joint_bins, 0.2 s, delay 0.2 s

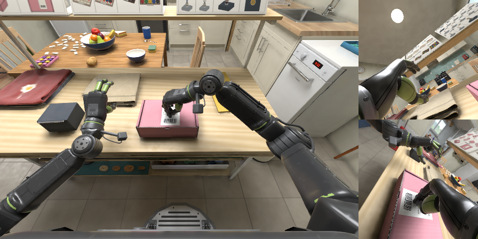R joints 58 22 -53 99 73 -68 -15, 472 38 886, 6 17 -98, 25 95 18, 0, tips 11 48 121, 20 45 123, 3 50 124, -12 51 122, -28 53 109. L joints 4 51 -23 125 126 41 -86, 521 272 950, 93 1 -37, -37 -1 -93, 73, tips 15 -3 124, 24 -91 126, 6 -91 126, -10 -40 66, -21 -39 60. Torso joints 337. Base. Head 0 50. Camera 96 1 1302, 64 0 -77, 0 -100 0

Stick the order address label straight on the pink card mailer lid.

128 128 128 128 128 128 128 0 125 115 135 129 135 132 127 133 130 128 128 128 128 128 128 128 128 128 128 128 128 128 193 128 128 128 128 128 128 128 128 128 128 128 128 128 128 128 128 128 128 128 128 128
